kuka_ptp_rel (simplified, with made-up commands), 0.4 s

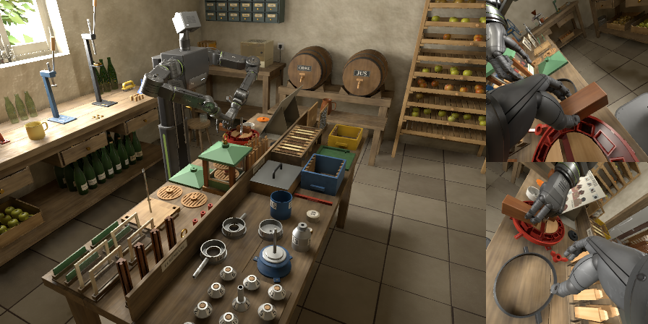R joints 97 71 -122 118 95 -31 -24, 428 -224 179, 0 0 -100, 47 88 0, 57, tips 13 4 105, 20 74 106, 5 74 105, -8 34 55, -18 33 50. L joints 83 20 -114 103 99 -32 -15, 358 -66 133, -21 1 -98, 1 100 1, 31, tips 13 -16 104, 20 -59 105, 5 -59 105, -8 -36 47, -18 -35 43. Torso joints 837. Base. Camera 1314 -1721 907, -40 78 -47, 89 45 -2

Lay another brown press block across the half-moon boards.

R: PTP_REL {A1 -0.02, A2 -0.03, A3 -0.06, A4 0.11, A5 -0.30, A6 0.09, A7 0.27}
R: GRIP(57.7)
L: PTP_REL {A1 -4.14, A2 -0.86, A3 6.50, A4 -14.33, A5 9.24, A6 -8.79, A7 -16.28}
L: GRIP(15.9)
